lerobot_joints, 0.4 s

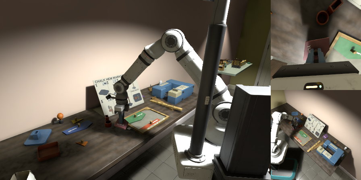R joints -74 36 104 0 39 -5, 207 516 78, 0 1 -100, 98 -20 0, 13. Torso joints 549. Base. Camera -663 365 618, 93 7 -36, 8 -100 1
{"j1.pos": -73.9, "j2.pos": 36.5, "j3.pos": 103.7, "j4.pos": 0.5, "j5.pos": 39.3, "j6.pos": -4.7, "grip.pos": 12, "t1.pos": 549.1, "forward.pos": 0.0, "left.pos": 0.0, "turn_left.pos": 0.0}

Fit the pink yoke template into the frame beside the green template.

{"j1.pos": -63.4, "j2.pos": 33.2, "j3.pos": 110.4, "j4.pos": 0.6, "j5.pos": 36.2, "j6.pos": -33.7, "grip.pos": 8, "t1.pos": 549.1, "forward.pos": 0.0, "left.pos": 0.0, "turn_left.pos": 0.0}
